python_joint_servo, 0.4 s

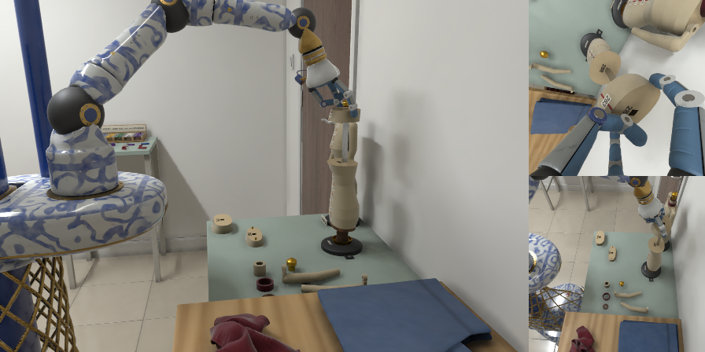R joints -46 46 -54 71 39 57 -6, 682 153 391, 39 0 -92, 92 -1 39, 85, tips 0 28 99, 55 27 148, -56 28 147. Torso joints 590. Base. Camera 331 -967 533, 13 96 -26, 99 -14 -2
arm.servo_j([-0.796, 0.794, -0.938, 1.248, 0.672, 0.994, -0.100])
arm.gripper.move(0.085)
arm.move_thumb(0.000, 0.028, 0.099)
arm.move_index(0.055, 0.027, 0.148)
arm.move_middle(-0.056, 0.028, 0.147)
torso.move(0.590)
base.move(0.000, 0.000, 0.000)

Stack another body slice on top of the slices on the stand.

arm.servo_j([-0.796, 0.802, -0.928, 1.267, 0.678, 0.968, -0.106])
arm.gripper.move(0.070)
arm.move_thumb(0.000, 0.027, 0.099)
arm.move_index(0.035, 0.023, 0.148)
arm.move_middle(-0.037, 0.024, 0.148)
